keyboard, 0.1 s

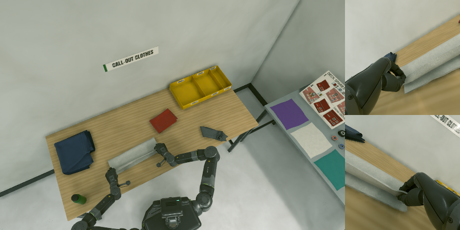R -70 1701 581, -35 88 31, -45 -45 77, 0, tips 14 41 125, 22 52 126, 3 49 126, -13 47 121, -27 49 109. L -381 1702 393, -9 88 46, 45 45 -77, 0, tips 14 -52 119, 17 -58 125, 4 -60 125, -12 -53 122, -27 -55 109. Base. Camera 1736, 3 88 47, 100 -4 0

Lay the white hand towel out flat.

R> d1 s1 L> d1 f1 s1
